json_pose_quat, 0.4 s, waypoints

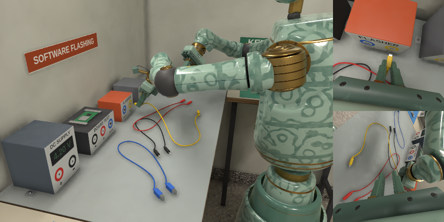R 486 -58 170, 13 72 -68, 35 61 71, 20. L 644 56 54, 47 11 -87, 21 -98 -1, 12. Base. Camera 45 963 511, 42 -81 -42, -89 -46 0
{"right": {"position": [0.486, -0.058, 0.170], "rotation": [0.011, -0.192, -0.896, -0.400], "gripper": 0.020}, "left": {"position": [0.644, 0.056, 0.054], "rotation": [0.032, -0.963, -0.100, -0.249], "gripper": 0.012}, "base": [0.000, 0.000, 0.000]}

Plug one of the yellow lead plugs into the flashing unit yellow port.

{"right": {"rotation": [0.011, -0.194, -0.897, -0.398]}, "left": {"position": [0.656, 0.059, 0.052], "rotation": [0.029, -0.962, -0.106, -0.250], "gripper": 0.000}}
